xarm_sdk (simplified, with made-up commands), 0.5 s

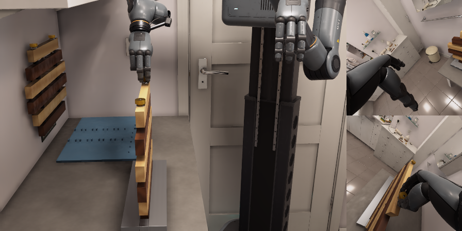R 508 -204 355, 0 0 -100, 85 52 0, 20, tips 17 28 124, 25 65 125, 6 65 125, -13 40 67. L 509 216 464, 0 0 -100, -94 -33 0, 96, tips 17 13 122, 29 -106 123, 6 -107 125, -18 -107 121. Camera 1424 490 627, -79 -51 -33, -54 84 -2
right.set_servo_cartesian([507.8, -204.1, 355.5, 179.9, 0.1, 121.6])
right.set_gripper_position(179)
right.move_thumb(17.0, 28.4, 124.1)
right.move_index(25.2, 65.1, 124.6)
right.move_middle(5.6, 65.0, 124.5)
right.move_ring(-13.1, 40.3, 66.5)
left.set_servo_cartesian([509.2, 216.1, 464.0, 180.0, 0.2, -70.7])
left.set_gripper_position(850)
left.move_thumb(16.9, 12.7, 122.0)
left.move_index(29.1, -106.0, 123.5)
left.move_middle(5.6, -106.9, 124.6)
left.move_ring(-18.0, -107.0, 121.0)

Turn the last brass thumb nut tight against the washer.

right.set_servo_cartesian([508.6, -203.9, 354.6, 179.9, 0.0, 95.8])
right.set_gripper_position(32)
right.move_thumb(17.2, 38.2, 121.4)
right.move_index(25.1, 60.1, 122.6)
right.move_middle(5.6, 61.4, 123.2)
right.move_ring(-13.2, 40.3, 61.2)
left.set_servo_cartesian([508.9, 216.2, 464.2, 180.0, 0.2, -70.7])
